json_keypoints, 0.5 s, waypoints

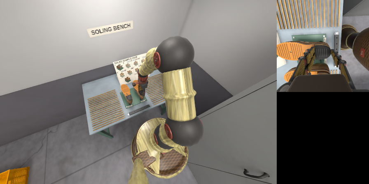R 463 -72 177, -1 0 -100, -100 1 1, 58. Base. Camera 39 162 956, 48 -22 -85, -41 -91 0
{"arm": {"points": [464.1, -72.3, 296.8, 501.9, -72.6, 176.4, 423.6, -72.1, 177.3]}, "base": [0.0, 0.0, 0.000]}

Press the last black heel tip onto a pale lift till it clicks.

{"arm": {"points": [463.8, -72.5, 299.4, 510.6, -72.9, 178.9, 414.1, -72.1, 180.0]}, "base": [-0.2, 0.0, 0.000]}
